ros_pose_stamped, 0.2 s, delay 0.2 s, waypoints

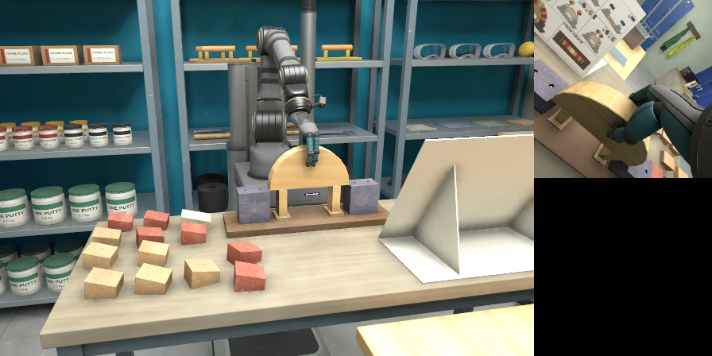R 419 30 163, 0 1 -100, 100 1 0, 31, tips 12 16 104, 17 59 105, 3 59 105. Base. Camera 1356 -249 423, -94 17 -30, 19 98 -1
pose: {position: {x: 0.4189, y: 0.0298, z: 0.1634}, orientation: {x: -0.703, y: -0.711, z: -0.005, w: 0.003}}
gripper: {position: 0.0308}
thumb: {thumb_x: 0.0122, thumb_y: 0.0159, thumb_z: 0.1043}
index: {index_x: 0.0170, index_y: 0.0591, index_z: 0.1055}
middle: {middle_x: 0.0029, middle_y: 0.0595, middle_z: 0.1052}
base: {forward: 0.0000, left: 0.0000, turn_left: 0.000}

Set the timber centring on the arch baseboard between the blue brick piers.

pose: {position: {x: 0.4183, y: 0.0303, z: 0.1784}, orientation: {x: -0.703, y: -0.711, z: -0.005, w: 0.003}}
gripper: {position: 0.0374}
thumb: {thumb_x: 0.0123, thumb_y: 0.0120, thumb_z: 0.1044}
index: {index_x: 0.0170, index_y: 0.0620, index_z: 0.1055}
middle: {middle_x: 0.0029, middle_y: 0.0623, middle_z: 0.1052}
base: {forward: 0.0000, left: 0.0003, turn_left: -0.001}
